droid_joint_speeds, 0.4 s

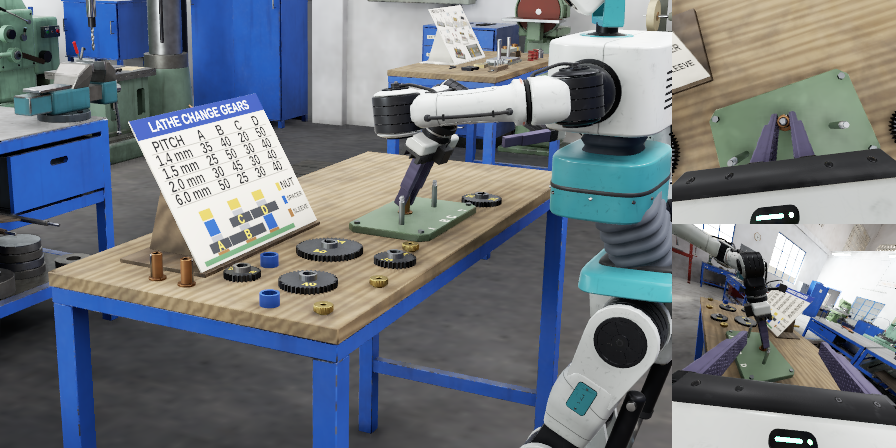R joints -13 6 35 137 96 -84 117, 366 -179 1035, 56 82 -7, 81 -54 22, 128. L joints 83 25 -92 115 56 -84 -98, 471 36 906, 44 -8 -90, -17 -99 0, 19. Torso joints 361. Base. Camera -474 2008 1441, 48 -84 -26, -87 -49 0

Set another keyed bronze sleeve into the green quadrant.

[0.00, 0.00, 0.00, 0.00, 0.00, 0.00, 0.00, 0.00, 0.00, 0.00, 0.00, 0.00, 0.01, 0.00, 0.00, 0.60, 0.000, 0.000, 0.000, 0.000]
